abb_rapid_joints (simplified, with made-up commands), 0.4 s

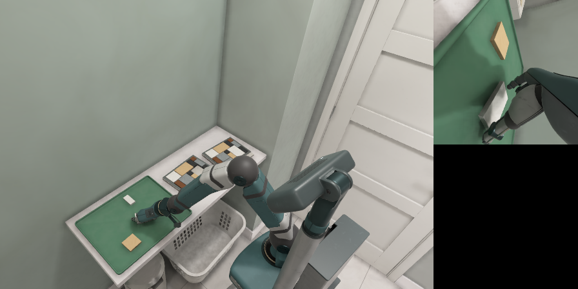R joints -34 29 117 -17 -53, 559 313 23, 60 -18 -78, 28 96 0, 67, tips 15 -9 124, 15 103 124, 7 43 74. Torso joints 594. Base. Camera -173 604 1109, 55 -52 -65, -64 -76 7
MoveAbsJ [-33.8,28.6,117.0,-17.0,-53.0], v10, fine, tool0;
g_MoveTo 67.3;
Set_thumb [14.8,-9.3,123.9];
Set_index [14.9,102.7,124.5];
Set_middle [6.6,43.4,73.7];
Set_torso [594.4];
Set_base [0.0,0.0,0.0];

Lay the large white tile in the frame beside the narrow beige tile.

MoveAbsJ [-33.9,29.4,117.2,-18.0,-53.0], v20, fine, tool0;
g_MoveTo 65.2;
Set_thumb [14.8,-3.3,124.5];
Set_index [15.0,98.7,125.0];
Set_middle [6.6,43.4,73.8];
Set_base [-0.1,0.0,0.0];
